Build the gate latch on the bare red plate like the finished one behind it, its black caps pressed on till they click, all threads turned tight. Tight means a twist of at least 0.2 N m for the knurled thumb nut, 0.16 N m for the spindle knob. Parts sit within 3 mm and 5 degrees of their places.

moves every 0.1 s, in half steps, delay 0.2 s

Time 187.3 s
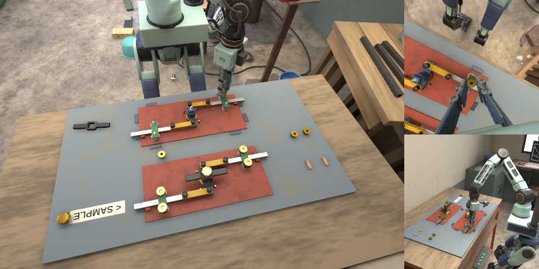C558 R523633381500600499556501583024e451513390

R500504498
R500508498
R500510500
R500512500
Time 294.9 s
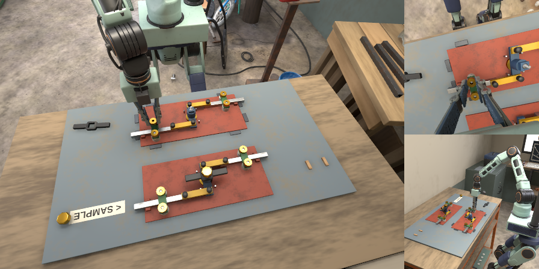C558 R461636346500600499600500509022e431507405

R500506500500614500500
R500506500500622500500
R500506500500622500500
R500506500500622500500
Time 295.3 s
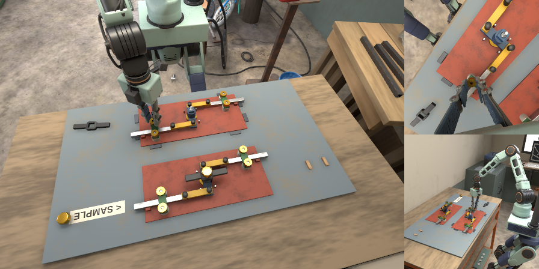C558 R461636346500600499581499441022e440503405

R500504500502620500500
R500504498502622500500
R500504498500622500500
R500504498500622502500
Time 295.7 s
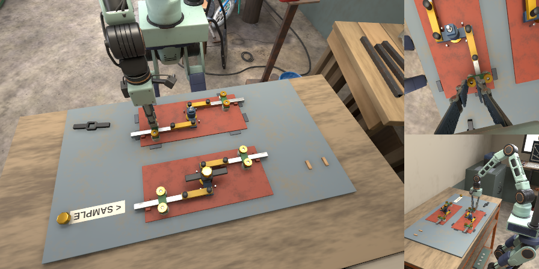C558 R461636346500600499504499400022e448501405

R500504498500622500500
R498504498500622500500
R498504498500624500500
R498504498500622500500
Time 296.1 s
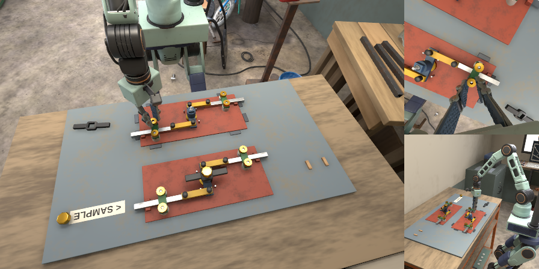C558 R461636346500600499424499434022e457500405

R498504498500620500500
R498504498500622500500
R498504498500624500500
R498504498500622500500
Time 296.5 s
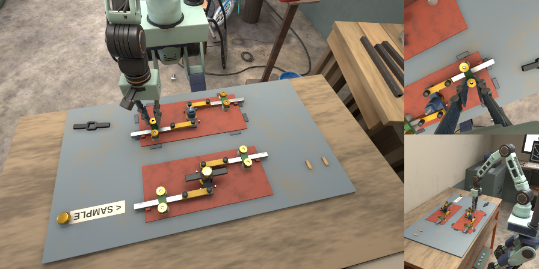C558 R461636346500600499404500529022e464500404

R498504498500622500500
R498504498500622500500
R498504498500622500500
R498504498500622500500
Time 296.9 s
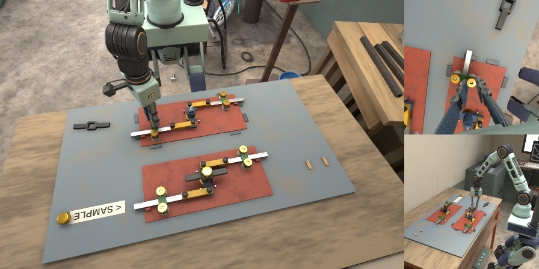C558 R461636346500600499453501588022e472500404

R498504498500622500500
R498504498500622500500
R498504498500622502500
R498504498500622502500
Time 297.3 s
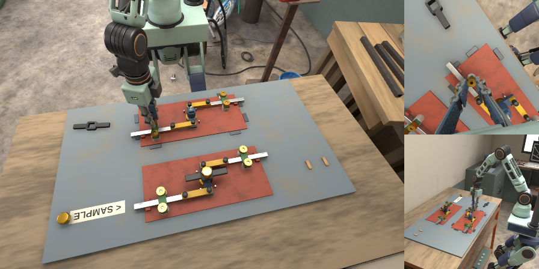C558 R461636346501600499540501592022e480502404

R498504498500622500500
R498504498500622500500
R498504498500622500500e540520496
R498504498500622500500
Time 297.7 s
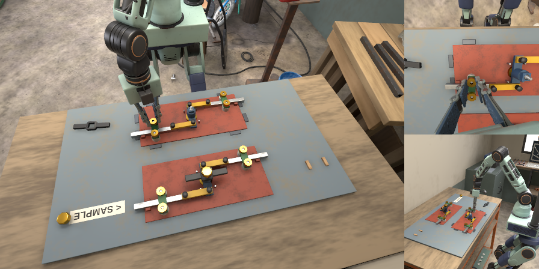C558 R461636346500600499597500526022e489505403

R498504498500614500500e567538492
R498504498500572500500
hold
R499502496500506502500
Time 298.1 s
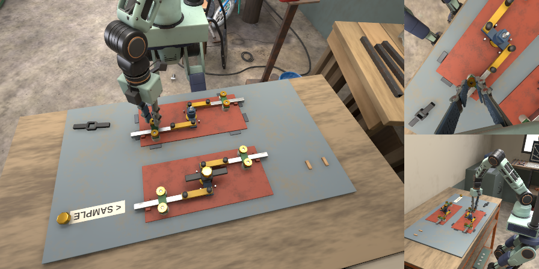C558 R461636347500600499588499452022e500510403

hold
hold
R498504498500464500510
R498504498500426500507
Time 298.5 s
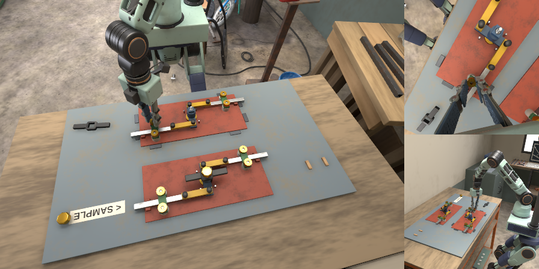C558 R461636347500600499587500451022e500510403

R498502498500400500500
R500498500498386500500
R500498500498380500500
R500500500500380500500
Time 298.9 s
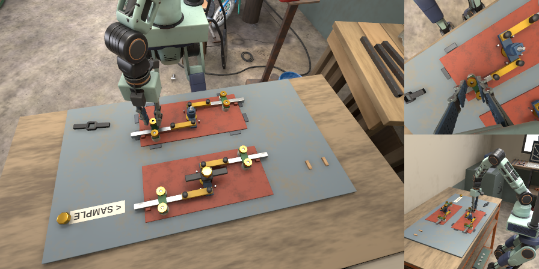C558 R461637346500600499598500517029e493507403

R500500500500382502500
R500500500500380500500
R500500500500380500500
R500500500500378500500
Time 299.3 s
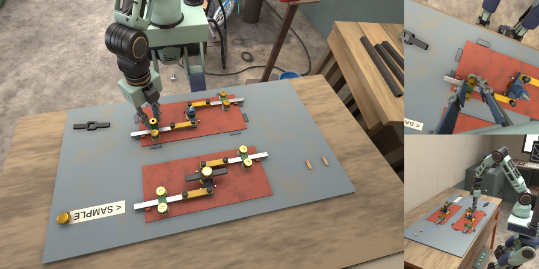C558 R461637346500600499548501588029e484503403

R502500500500380500500
R500500500500380500500
R500500500500380500500
R500500500500380500500
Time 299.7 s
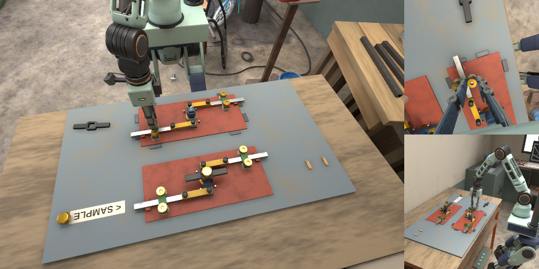C558 R461637346500600499461501592029e475501404

R500500500502380500500
R500500500502382500500
R500500500500380500500
R500500500500382500500
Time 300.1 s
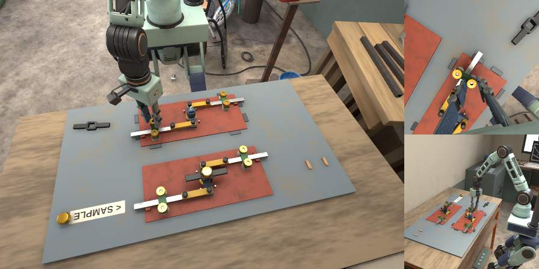C558 R461637346499600499404500526029e468500404

R500500500500380500500
R500500500500380500500
R500500502500382500500
R500500500502380500500
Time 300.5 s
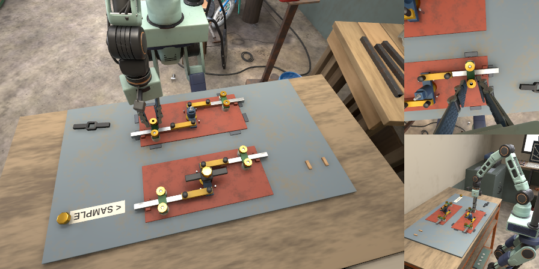C558 R461636346499600499419499442029e460500404

R500502500502380500500
R500502500500380498500
R500500502500382498500
R500500502500382500500
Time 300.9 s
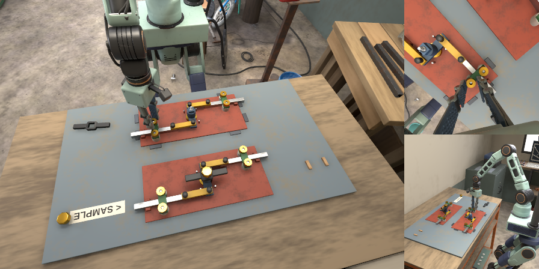C558 R461637346500600499496499400029e452501404

R502500500500380500500
R500500500500380500500
R500500500500380500500
R500500500500382500500
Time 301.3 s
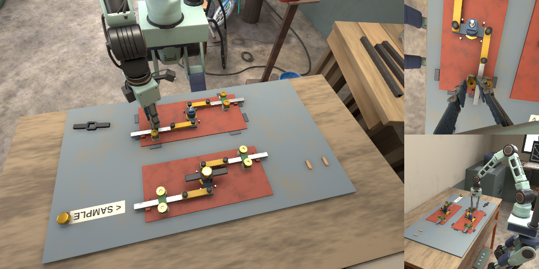C558 R461637346500600499582500443029e444503404

R500500500500380500500
R500502500500386500500
R500502500500430500500
R500500500500474500500
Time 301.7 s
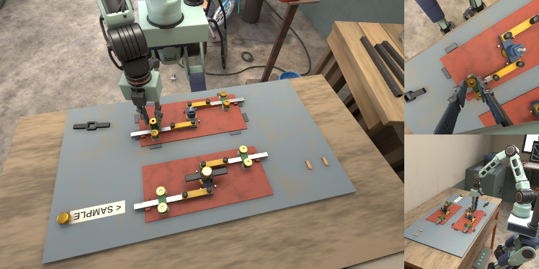C558 R461637346499600499599501516029e435506404

hold
hold
R500500500500538498484
R500500500500576500500
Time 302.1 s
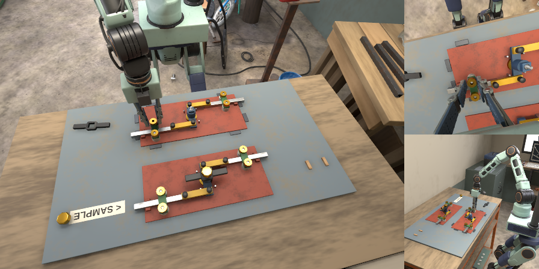C558 R461637346499600499596501527030e434506404

R500500500500600500500
R500500500500612500500
R500500500500620500500
R500500500500620500500
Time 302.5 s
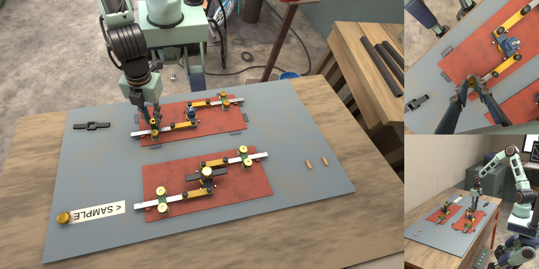C558 R461637346500600499592499460024e441503404

R500500500500620500500
R500500500500620500500
R500500500500622500500
R500500498500620500500
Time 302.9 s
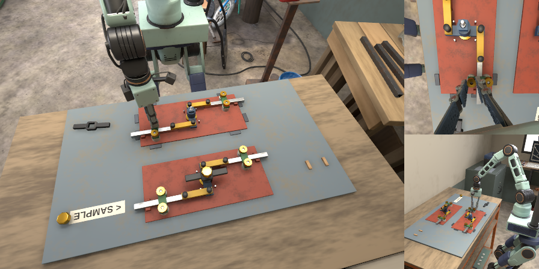C558 R461637346500600499525499403023e449501404

R500500498500622500500
R500500498500620500500
R500500498500620500500
R498500498500618500500
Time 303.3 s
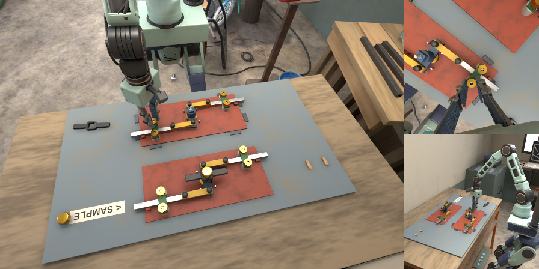C558 R461637346500600499439499420023e457500404

R498500498500618500500
R498500498500622500500
R498500498500620500500
R498500498500620500500
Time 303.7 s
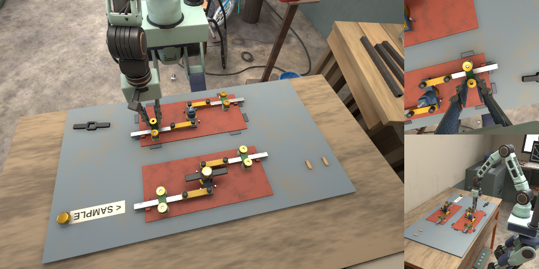C558 R461637346500600499400500497023e465500404

R498500498500620500500
R498500498500620500500
R498500498500618500500
R498500498500620502500
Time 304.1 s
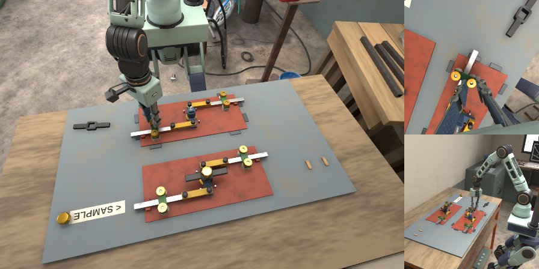C558 R461637346500600500436501577023e472501403

R498500498500620502500
R498500498500620502500
R498500498500622500500
R498500498500622500500
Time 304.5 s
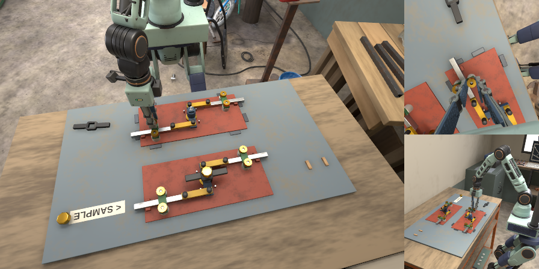C558 R461637346500600499519501598023e481502403

R498500498500618502500
R498500498500620502500
R498500498500620500500
R498500498500622500500
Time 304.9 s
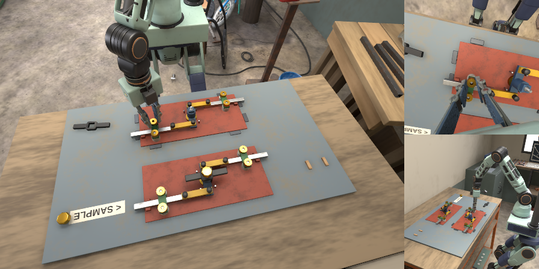C558 R461637346500600499589500546023e490505403

R498500498500620500500
R498498498500612500500
R498498498500570500500e535520499
hold
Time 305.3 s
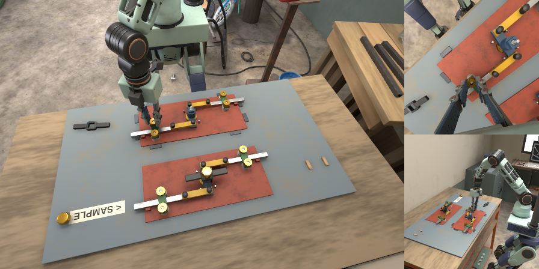C558 R461637346500600499592499461023e499510402

R498498498500504502500
hold
hold
R498498498500462500510
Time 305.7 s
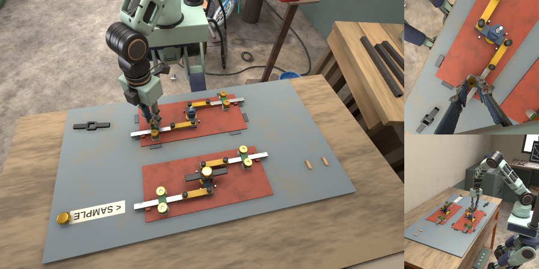C558 R461637346500600499587500450023e502512402

R498498498500424500506
R500500500500398500500
R500502502500386502500
R500502502500382500500
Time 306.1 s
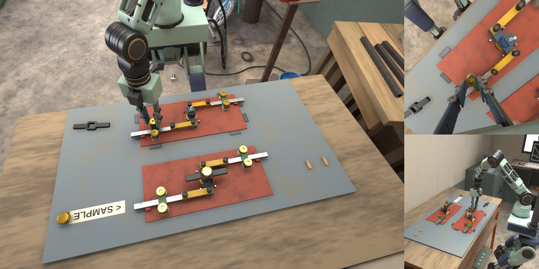C558 R461637346500600499600500495030e496509402

R500500502502378500500
R500500500500378500500
R500500500500380500500
R500500502500382500500
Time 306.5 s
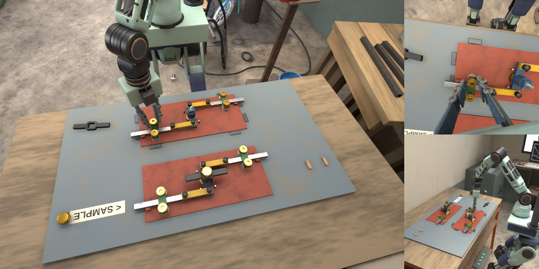C558 R461637346500600499566501575030e487504403

R500500500500380500500
R500500500500380500500
R500500500500380500500
R500500500500380500500
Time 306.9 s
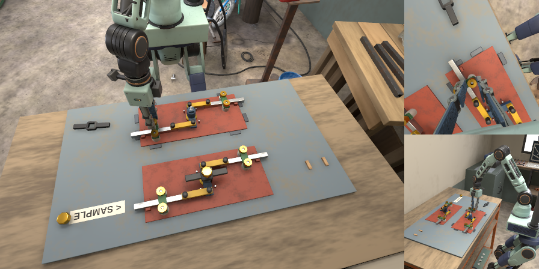C558 R461637346500600499472501596030e478502403

R500500500500380500500
R500500500500382500500
R500500500502380500500
R500500500502378500500
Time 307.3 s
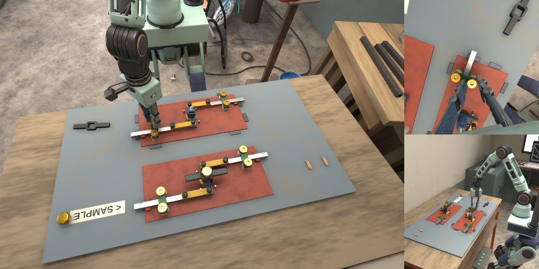C558 R461637346500600499412500548030e470501404

R500500500500380500500
R500500500500380500500
R500500500500378500500
R500500500500380500500
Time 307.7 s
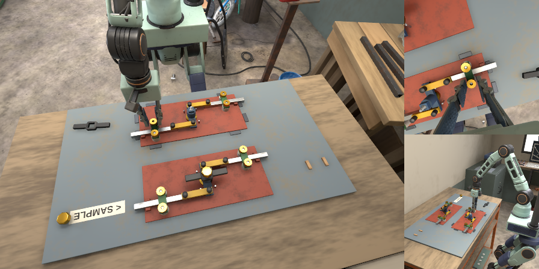C558 R461637346499600499408499461030e463500404

R500500502500382500500
R502500502500380500500
R500500500502380500500
R500500500502378500500
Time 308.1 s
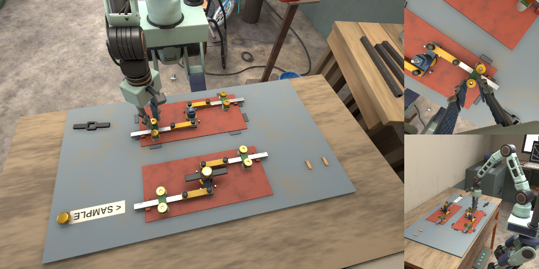C558 R461637346499600499473498404030e455500404

R500502500500380498500
R500500500500380498500
R500500500500382500500
R500500500500380500500
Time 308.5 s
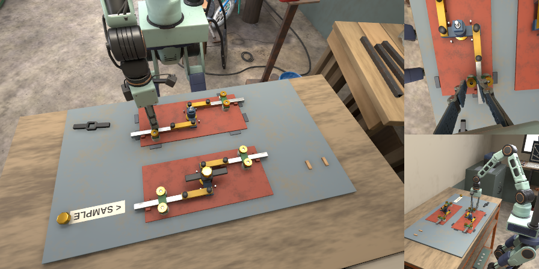C558 R461637346500600499559499419030e446502404

R500500502500380500500
R500500500500382500500
R502502500500388500500
R500500500500430500500e465514499
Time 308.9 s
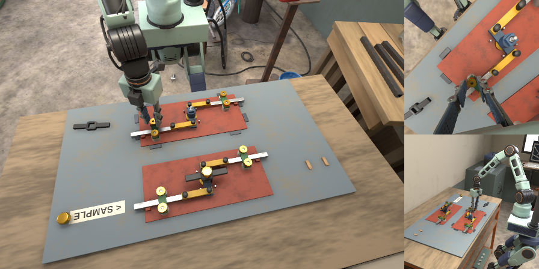C558 R461637346499600499600501496030e438505404

R500500500500474500500
hold
hold
R500500500500538498483
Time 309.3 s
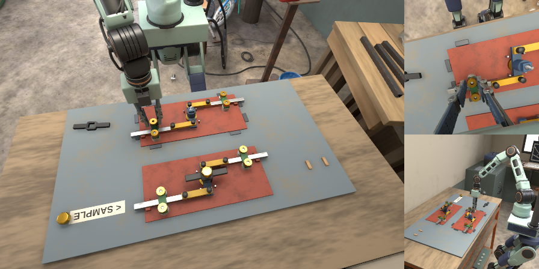C558 R461637346499600499596501527030e433507404

R500500500500576498500
R500500500500600500500
R500500500500614500500
R500500500500620500500
